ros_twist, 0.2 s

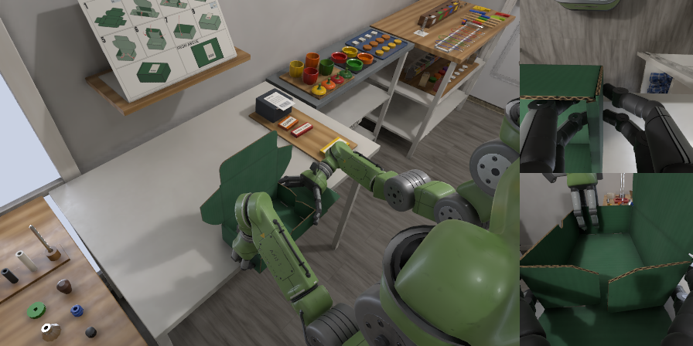R 504 -108 843, 0 97 -26, 100 0 0, 126, tips 18 -93 132, 18 89 136, -18 86 138, -18 -94 134. L 459 125 835, 7 0 -100, 0 100 0, 4, tips 18 1 144, 18 -20 144, -18 -19 144, -18 1 143. Base. Camera 114 461 1703, 47 -50 -72, -71 -71 3

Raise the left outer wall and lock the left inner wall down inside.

right_twist: {linear: {x: 0.000, y: 0.000, z: 0.000}, angular: {x: 0.00, y: 0.00, z: 0.00}}
right_gripper: {position: 0.126}
right_thumb: {thumb_x: 0.000, thumb_y: -0.017, thumb_z: -0.013}
right_index: {index_x: 0.000, index_y: 0.022, index_z: -0.011}
right_middle: {middle_x: 0.000, middle_y: 0.021, middle_z: -0.013}
right_ring: {ring_x: 0.000, ring_y: -0.020, ring_z: -0.011}
left_twist: {linear: {x: 0.002, y: 0.000, z: 0.002}, angular: {x: 0.00, y: 0.00, z: 0.00}}
left_gripper: {position: 0.000}
left_thumb: {thumb_x: 0.000, thumb_y: 0.005, thumb_z: 0.001}
left_index: {index_x: 0.000, index_y: -0.006, index_z: 0.003}
left_middle: {middle_x: 0.000, middle_y: -0.006, middle_z: 0.003}
left_ring: {ring_x: 0.000, ring_y: 0.008, ring_z: 0.003}
cmd_vel: {linear: {x: 0.000, y: 0.000}, angular: {z: 0.00}}
